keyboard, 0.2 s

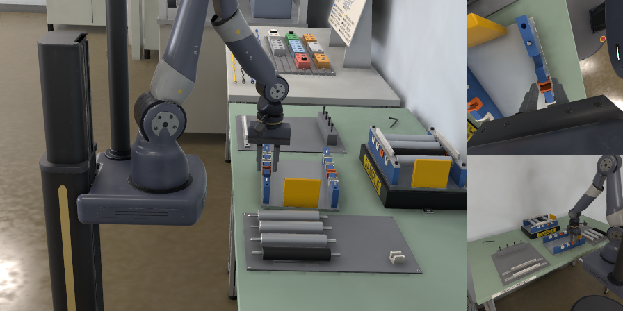R 117 698 1538, 0 100 0, -100 0 5, 30. Base. Camera 756, 2 40 92, 100 -4 0

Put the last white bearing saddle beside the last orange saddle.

> d5 r30 s6 q1
